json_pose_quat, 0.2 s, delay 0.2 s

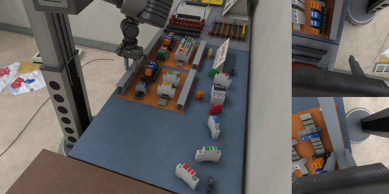R 284 -31 68, -1 0 -100, -99 13 1, 30. L 301 461 173, 0 0 -100, -99 13 0, 56. Base. Camera 558 -937 712, -16 73 -66, 98 22 1
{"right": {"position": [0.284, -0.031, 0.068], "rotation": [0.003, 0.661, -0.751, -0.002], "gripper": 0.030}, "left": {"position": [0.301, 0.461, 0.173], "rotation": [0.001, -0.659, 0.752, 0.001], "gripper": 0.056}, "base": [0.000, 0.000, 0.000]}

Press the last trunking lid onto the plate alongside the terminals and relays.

{"right": {"position": [0.284, -0.029, 0.068], "rotation": [0.002, 0.661, -0.751, -0.003], "gripper": 0.018}, "left": {"position": [0.301, 0.460, 0.173]}}
